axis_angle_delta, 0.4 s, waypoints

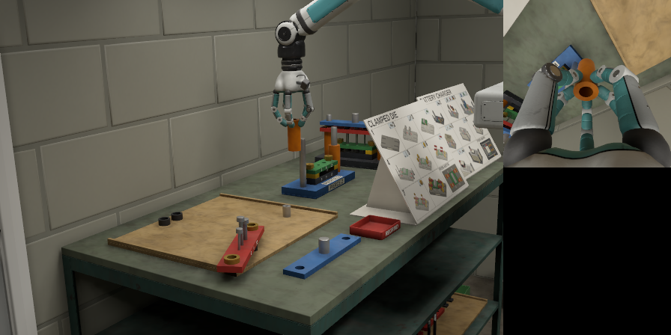R 726 53 237, 0 -1 -100, 100 -1 0, 31, tips 0 -24 146, 21 -7 145, 13 18 145, -14 19 146, -23 -8 146. Base. Camera -250 1588 544, 58 -78 -23, -81 -59 -4

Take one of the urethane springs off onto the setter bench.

position: -0.7 2.9 -8.6; rotation: 0.85 -0.51 -0.11 0.2; gripper: 1.6; thumb: 0.0 1.1 -0.5; index: -1.2 0.5 -0.6; middle: -0.8 -1.1 -0.7; ring: 0.7 -1.4 -0.7; little: 1.6 0.5 -0.8
base: 0.0 0.0 0.0
